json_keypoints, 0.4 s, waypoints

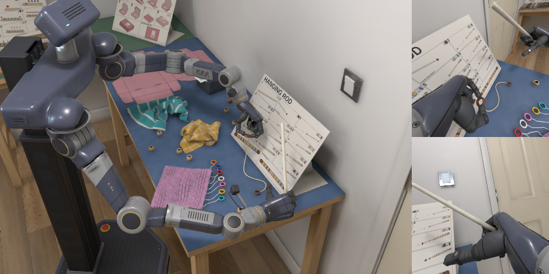R 740 -167 904, 48 78 -40, 80 -20 57, 38, tips 60 -13 115, 20 40 66, 6 40 64, -10 37 59, -15 24 70. L 602 103 920, -19 -36 -91, -98 16 14, 10, tips 18 -29 107, 18 -63 108, 7 -45 64, -10 -41 58, -21 -41 52. Base. Camera 560 -1169 1953, -7 77 -63, 100 7 -2
{"right": {"points": [682.9, -261.2, 952.0, 717.2, -161.5, 887.8, 763.4, -172.9, 921.0], "thumb": [59.8, -13.1, 115.2], "index": [20.0, 39.7, 65.7], "middle": [5.6, 40.0, 64.1], "ring": [-10.4, 36.6, 59.3], "little": [-15.1, 24.5, 70.5]}, "left": {"points": [624.5, 147.0, 1029.7, 587.3, 105.8, 922.3, 616.3, 101.0, 918.2], "thumb": [17.7, -29.2, 107.0], "index": [18.3, -62.9, 108.1], "middle": [6.6, -44.8, 63.8], "ring": [-10.2, -41.4, 57.5], "little": [-21.2, -40.8, 52.3]}, "base": [0.0, 0.0, 0.000]}

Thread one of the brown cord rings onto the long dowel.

{"right": {"points": [682.7, -261.1, 952.1, 717.2, -161.4, 888.1, 763.0, -172.7, 921.0], "thumb": [59.6, -13.1, 115.9], "index": [20.0, 39.6, 65.4], "middle": [5.6, 40.0, 64.0], "ring": [-11.5, 40.2, 58.1], "little": [-12.4, 24.4, 69.1]}, "left": {"points": [651.7, 137.2, 1063.9, 620.1, 75.4, 965.5, 639.4, 76.7, 960.5], "thumb": [18.1, -32.2, 105.3], "index": [18.8, -58.6, 106.6], "middle": [6.6, -44.4, 64.1], "ring": [-10.4, -41.7, 57.2], "little": [-20.7, -40.8, 52.3]}, "base": [0.2, 0.0, 0.000]}
